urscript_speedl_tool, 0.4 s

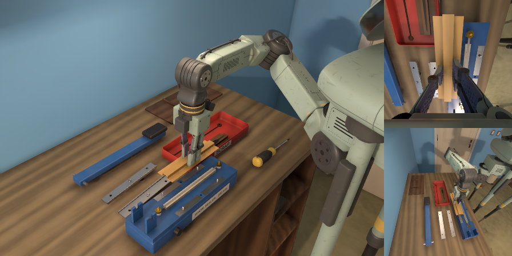R 21 673 835, 0 100 1, 76 1 -65, 19. Base. Camera 793, 2 57 82, 100 -4 0

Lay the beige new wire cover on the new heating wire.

speedl(in_tool([-0.104, 0.109, 0.052, 0.00, 0.00, 0.00]), a=5)
rq_move(219)
set_base([0.000, 0.000, 0.000])
